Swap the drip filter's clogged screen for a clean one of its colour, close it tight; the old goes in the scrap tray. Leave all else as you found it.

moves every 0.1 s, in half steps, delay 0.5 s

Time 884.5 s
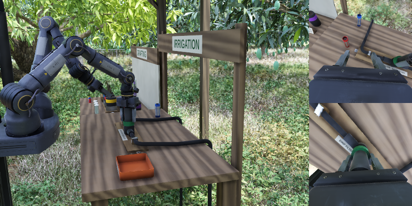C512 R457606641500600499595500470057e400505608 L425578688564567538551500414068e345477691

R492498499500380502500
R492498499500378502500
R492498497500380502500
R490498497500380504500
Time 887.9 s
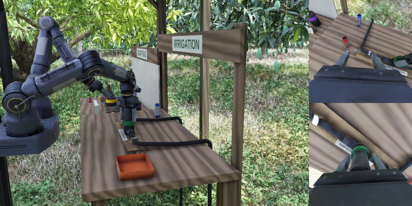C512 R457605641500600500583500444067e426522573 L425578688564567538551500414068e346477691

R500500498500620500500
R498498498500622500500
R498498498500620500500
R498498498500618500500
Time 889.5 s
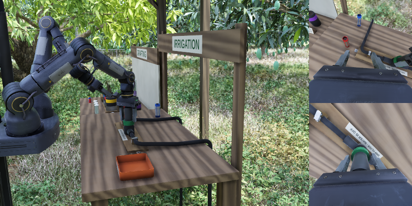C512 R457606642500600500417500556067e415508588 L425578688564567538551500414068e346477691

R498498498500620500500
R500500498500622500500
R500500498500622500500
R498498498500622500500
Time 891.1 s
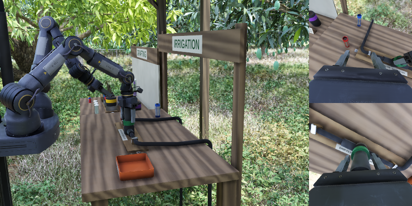C512 R457606641500600500570500428065e397506612 L425578688564567538551500414068e345477691

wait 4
R498498498500452500500
R498498498500402500500
R498498500500380500500
R498498500500376500500
R496498500502378500500
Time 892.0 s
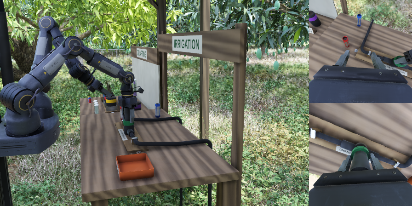C512 R457606641500600500566500425057e397506612 L425578688564567538551500414068e345477691

R496498500502380500500
R494498501502378500500e528500461
R494498501500378500500
R494498501500380502500
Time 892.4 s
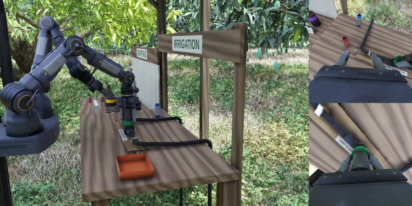C512 R457606641500600499595500470057e400505608 L425578688564567538551500414068e345477691

R492498499500380502500
R492498499500380502500
R492496499500378502500
R492496497500378504500
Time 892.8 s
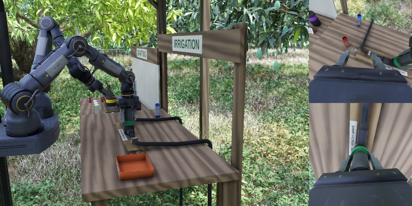C512 R458606641500600499584500554057e405505601 L425578688564567538551500414068e345477691

R492496497498376502500
R491496495498380502500
R491496495498380502500
R491496495498378502500
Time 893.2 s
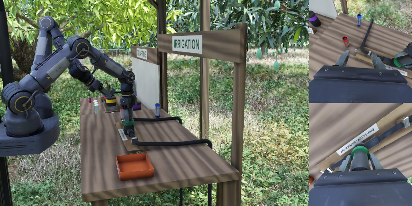C512 R458605642501600500514500599057e409505595 L425578688564567538551500414068e345477691

R493496495498378502500
R493496493498378500500
R495496492498376500500
R495496492498376500500
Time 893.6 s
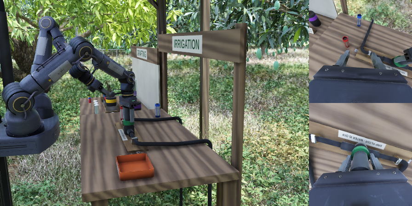C512 R458605642501600501434500575057e414507589 L425578688564567538551500414068e345477691

R495496492498378500500
R497496494498378500500
R497496494498376500500
R497496494498380500500e520526478
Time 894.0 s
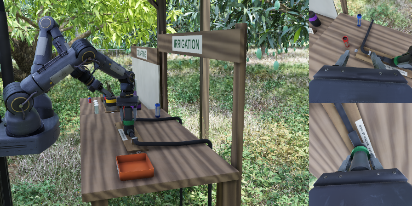C512 R458605642501600501400501498057e417510584 L425578688564567538551500414068e345477691

R499496494498380500500
R500496496498378500500
R500496496500378500500
R500494498500378500500
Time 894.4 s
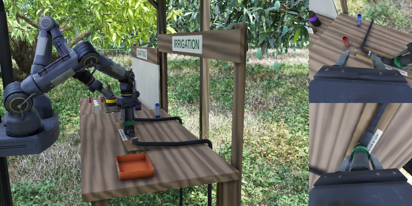C512 R457605642500600500438500422057e421514580 L425578688564567538551500414068e345477691

R500494498500386500510
R498496498500422500500
R498496500500466498500
R498496500500490500500
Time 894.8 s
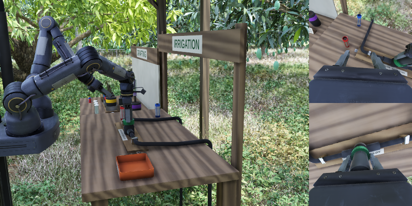C512 R457605642500600500519500402057e424519575 L425578688564567538551500414068e346477691

hold
hold
hold
hold
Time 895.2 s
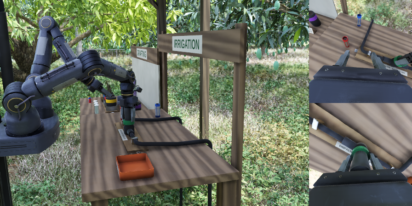C512 R457605641500600500581500441057e426522573 L425578688564567538551500414068e346477691

R498498498500548498500
R498498498500596498500
R498498498500620500500e491484511
R498500498500620500500
R498500498500624500500
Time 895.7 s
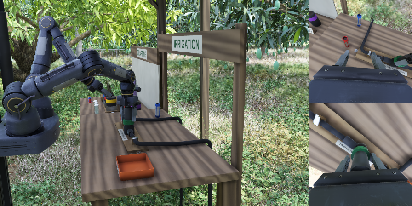C512 R457605642500600500583500445067e426522573 L425578688564567538551500414068e346477691

R498498500500620500500
R498498498500620500500
R500498498500620498500
R498498498500622498500
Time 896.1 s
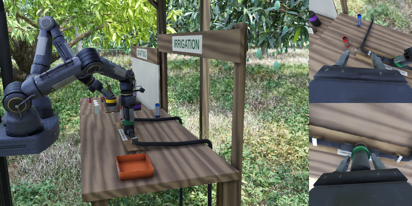C512 R457605641500600500544500410067e425520575 L425578688564567538551500414068e346477691

R498500498500622500500
R498500498500620500500e488488517
R500498498500622500500
R498498498500622500500
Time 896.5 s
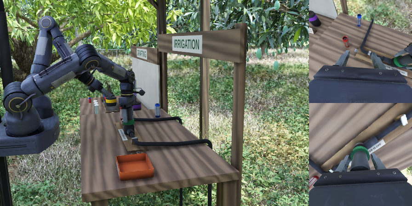C512 R457605642500600500459500409067e422515578 L425578688564567538551500414068e346477691

R498498500500622500500
R498500498500620500500
R498500498500622500500
R498500498500618500500
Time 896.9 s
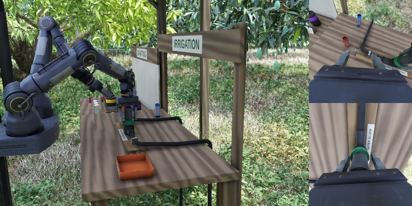C512 R457605641500600500404500472067e419511582 L425578688564567538551500414068e346477691

R498498498500620500500
R500498498500618498500
R498498498500622498500
R498500498500620500500
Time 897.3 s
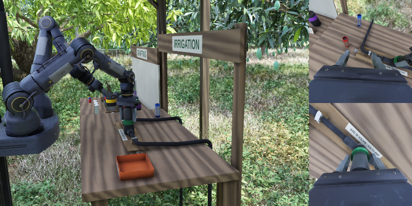C512 R457605641500600500418500557067e415508587 L425578688564567538551500414068e346477691

R498500498500622500500
R498500500500622500500
R498498500502620500500
R500498498500618500500e482500524
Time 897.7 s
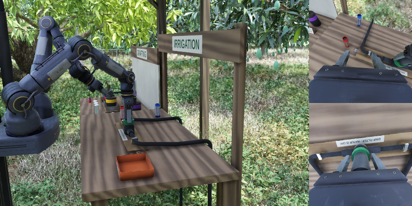C512 R457605641500600500489500599067e411506593 L425578688564567538551500414068e346477691

R500498496500620500500
R498500498500622500500
R498500498500620498500
R498500498500620500500
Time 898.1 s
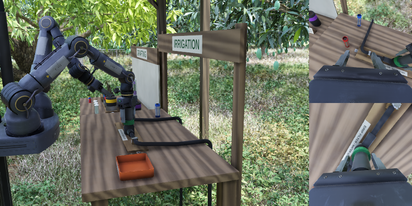C512 R457605641500600499569501572067e406505599 L425578688564567538551500414068e346477691

R498498498500616500460
R498500498500574500460
R498500498500536500460
hold
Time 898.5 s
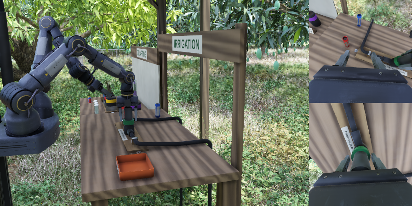C512 R457605641500600500600500495067e402504605 L425578688564567538551500414068e346477691

R500498498500502500460
R498498498500500498490
R498498498500500498490
R498498498500500500490
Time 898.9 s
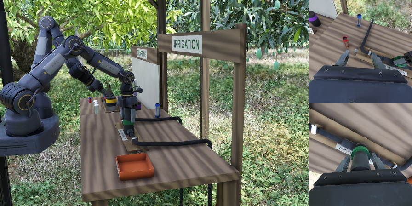C512 R457605642500600500570500428067e397506611 L425578688564567538551500414068e346477691

hold
hold
hold
hold
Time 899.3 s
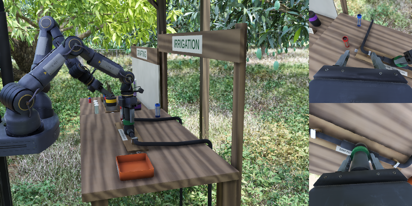C512 R457606641500600500566500425058e397506611 L425578688564567538551500414068e346477691

R498498498500450500500
R498496498500402500500
R498496498500378500500
R498496500500378500500
R496496500500376500500
R496496500500376500500
R494496501500376500500
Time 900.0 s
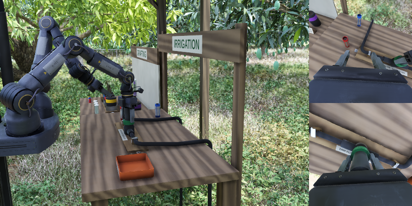C512 R457606641500600500574500433058e398505610 L425578688564567538551500414068e346477691

R494496501502378500500
R492496501502380502500
R492496499500380502500
R492496499500376502500
